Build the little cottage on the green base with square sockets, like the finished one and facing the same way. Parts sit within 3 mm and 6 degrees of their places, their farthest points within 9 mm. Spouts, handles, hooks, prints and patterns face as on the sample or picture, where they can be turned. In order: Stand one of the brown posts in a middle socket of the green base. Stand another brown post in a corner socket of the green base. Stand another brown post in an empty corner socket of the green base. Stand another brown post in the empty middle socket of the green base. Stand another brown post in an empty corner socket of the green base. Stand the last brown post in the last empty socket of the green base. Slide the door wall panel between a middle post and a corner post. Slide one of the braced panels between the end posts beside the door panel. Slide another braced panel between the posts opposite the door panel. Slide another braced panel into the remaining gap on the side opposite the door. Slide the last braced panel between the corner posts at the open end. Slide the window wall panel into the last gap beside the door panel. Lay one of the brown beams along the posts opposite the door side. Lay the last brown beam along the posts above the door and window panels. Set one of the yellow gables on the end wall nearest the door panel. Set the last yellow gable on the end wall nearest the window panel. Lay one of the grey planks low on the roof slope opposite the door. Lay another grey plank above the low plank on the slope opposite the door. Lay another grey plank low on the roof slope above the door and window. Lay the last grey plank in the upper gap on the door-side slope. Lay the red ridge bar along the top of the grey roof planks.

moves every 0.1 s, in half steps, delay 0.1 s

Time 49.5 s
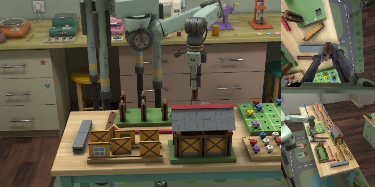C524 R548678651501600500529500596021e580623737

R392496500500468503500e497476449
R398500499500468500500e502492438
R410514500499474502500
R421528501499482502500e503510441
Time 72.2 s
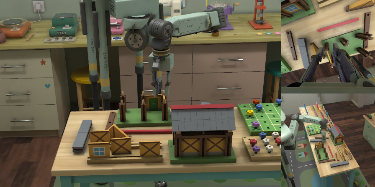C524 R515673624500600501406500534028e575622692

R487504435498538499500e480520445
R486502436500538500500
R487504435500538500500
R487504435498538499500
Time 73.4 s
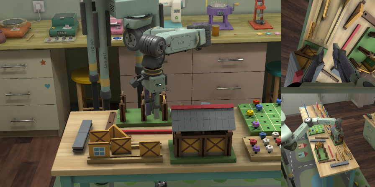C524 R506675584500600501462499592028e555630659

R488504448498538499500
R490504459500538500500
R494506464500536500500
R491516457498528499500
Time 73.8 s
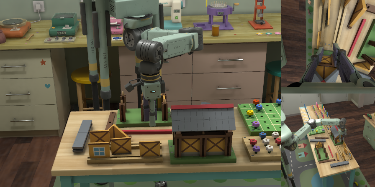C524 R504676573500600501488499599028e546631652

R490528449497520500500
R490540459
R496540478
R499526492498500499500
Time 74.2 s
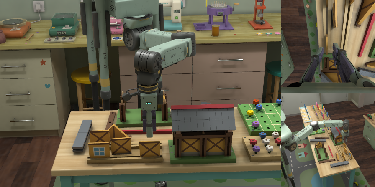C524 R502683564500600501500499600028e538634646

hold
hold
hold
hold
hold
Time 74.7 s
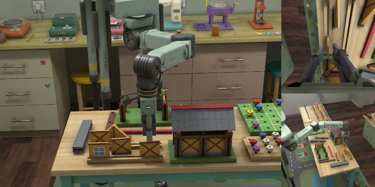C524 R502685564501600500500500600028e538635646

R500520500
R500540500499500502485
R501546498
R501538498
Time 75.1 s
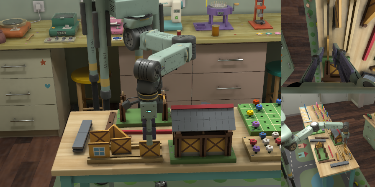C524 R502690564500600500500500600024e538637646

R500520500
hold
hold
R500500500500500500487
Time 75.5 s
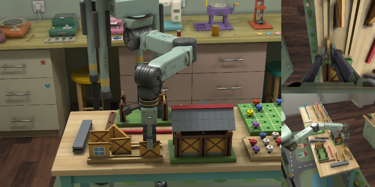C524 R502694564500600500500500600013e539640646

hold
hold
hold
hold
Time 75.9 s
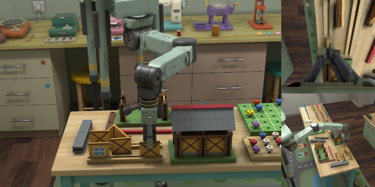C524 R502694564500600500500500600006e539640646

hold
hold
hold
R500480500
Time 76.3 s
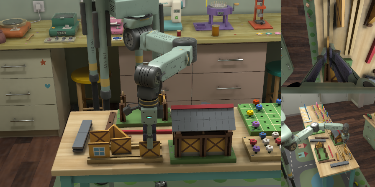C524 R502694564500600500500500600005e539640646

R500460503
R501440516
R503434534
R505438562
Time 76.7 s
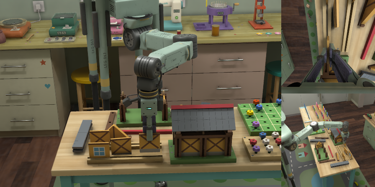C524 R502685566500600499500501600005e540636647

R507450588
R509460602
R510464605
R509464602e554464565
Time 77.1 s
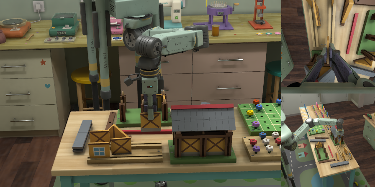C524 R504674584500600498500502600005e552630657

R509464602e548456568
R510464605
R508466603
R508466603
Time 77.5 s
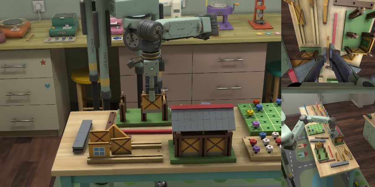C524 R506667606500600499500501600005e563623671

R509470602504502501500
R509492595
R507516583
R503534551
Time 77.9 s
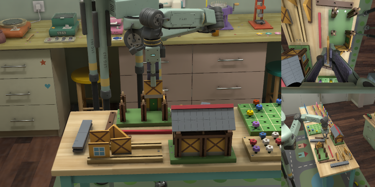C524 R508663626500600500501500600005e571620685

R500538517
R499526502
R500510500
hold
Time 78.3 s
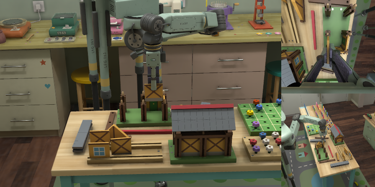C524 R508669631500600501501499600005e574624690

hold
R500506497499500502500
R500512497
R501514498499498502500
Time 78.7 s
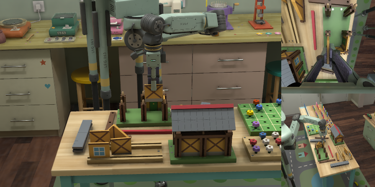C524 R508670631499600500501500600005e574624690

R501516498
R500526500
R500540500
R500554500
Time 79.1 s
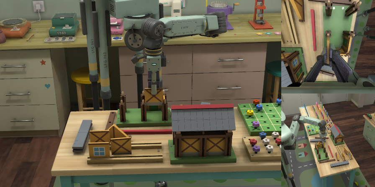C524 R508675630499600500500500600005e575626690

R500560500
R500556500
R500546500
R500532500
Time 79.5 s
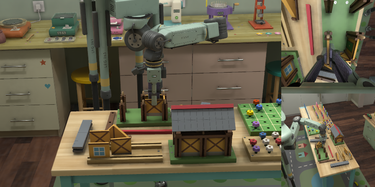C524 R508687630499600500500500600005e576632690

R500520500
R500510500
hold
hold
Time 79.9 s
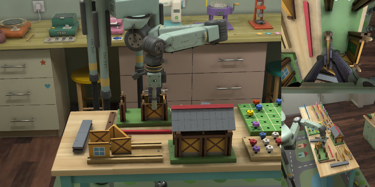C524 R508690630499600500500500600005e577634690

R500502500500500500514
hold
hold
hold
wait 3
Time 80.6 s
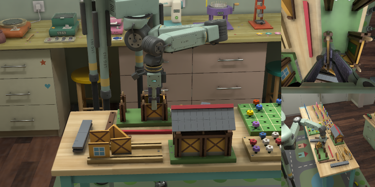C524 R508691630499600500500500600008e577634689

hold
hold
hold
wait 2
R500480500
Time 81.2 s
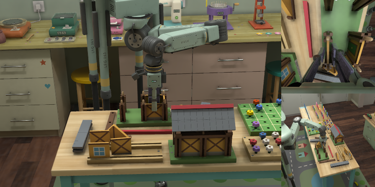C524 R508691630499600500500500600020e577634690

R500460500
R500448500
R498446496500500500508
R489442478
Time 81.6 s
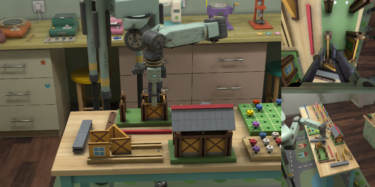C524 R508684630499600500500500600020e576631690

R478446455
R463468430500498500500
R451490409500494500500
R448504397500494500500
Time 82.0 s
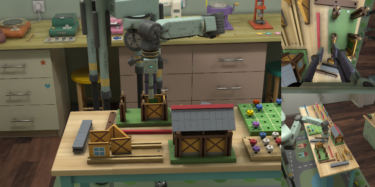C524 R504673622499600500500500600028e571625682

R446508396498494499500
R448508397498494499500
R449508398498494499500
R446508396498496499500
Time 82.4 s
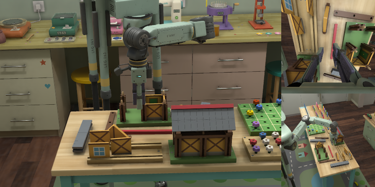C524 R492674601500600501495499600028e557624663

R447512399498496499500
R449522403497494500500
R456534410497494500500
R470544438
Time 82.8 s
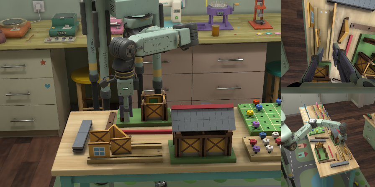C524 R481676579500600501492499600028e538626648

R484546467
R497530490
R501512498
hold
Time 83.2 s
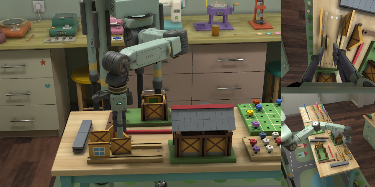C524 R477684571500600501490499600028e530631643

hold
R501520498
R501540498498500499485
R501546498
